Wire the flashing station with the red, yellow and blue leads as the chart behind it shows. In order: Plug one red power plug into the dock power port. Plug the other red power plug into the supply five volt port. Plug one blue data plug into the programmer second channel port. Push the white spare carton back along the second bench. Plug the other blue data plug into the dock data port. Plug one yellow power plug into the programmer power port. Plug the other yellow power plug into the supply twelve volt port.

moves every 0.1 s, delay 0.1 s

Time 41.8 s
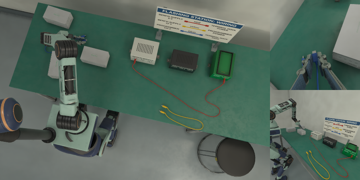C579 R408879411554577534542511410016e420761348

R499493500512491510500
R500493500511493512500
R500493500509494514500
R499493500507495515500
R499493500505496517500e530489482
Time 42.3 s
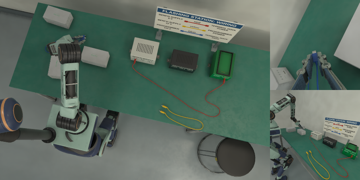C579 R408875412531577556548538421016e430750339

R499493500503497518500
R500494500501498518500
R500493500498498517500
R500493500495499516500
R500493499492499513500
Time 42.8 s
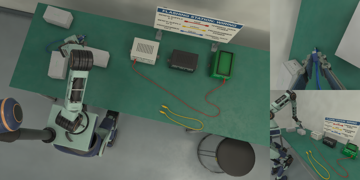C579 R407872412503582558536553423016e444745329

R500494500492499508500e492489490
R499493502492499506500e496494494
R501492504490500502500e506501499
R501491503487500498500e516510505
R499493499485500494500
